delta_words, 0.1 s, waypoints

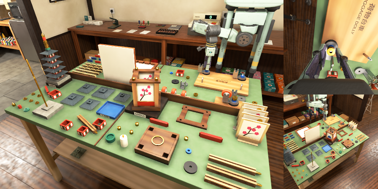R 434 568 1155, 0 100 0, -22 0 -97, 29. Base. Camera 642, -3 56 83, 100 5 0

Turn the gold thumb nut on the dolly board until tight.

R up 1 cw 44 close 9 B500500500
